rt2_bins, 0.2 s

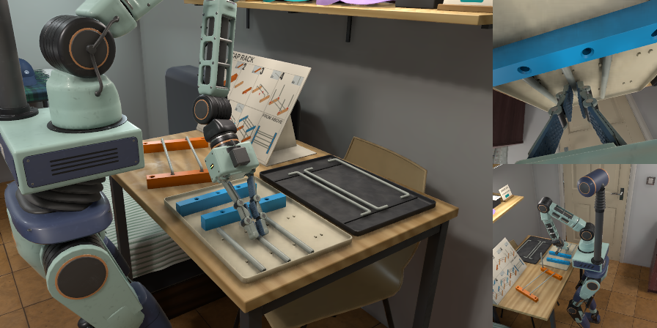R 285 -216 28, -3 -67 -74, 100 -4 0, 11. Base. Camera -189 -873 498, 52 77 -37, 83 -56 0

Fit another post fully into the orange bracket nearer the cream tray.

0 129 128 140 128 128 128 255 128 128 128
